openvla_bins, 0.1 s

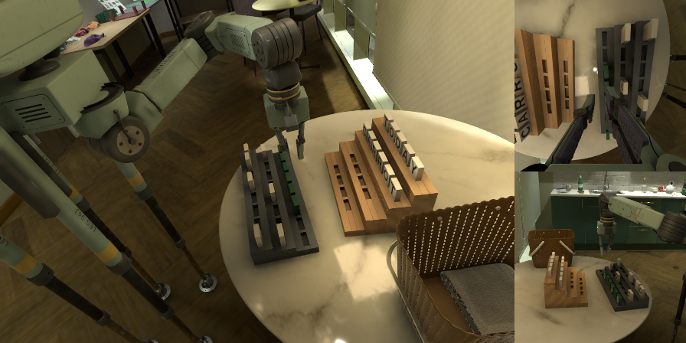R 84 -44 647, 21 73 65, -98 19 10, 17. Base. Camera 1346, -19 -73 -65

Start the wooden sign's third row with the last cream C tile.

111 125 134 128 127 127 35 128 128 128
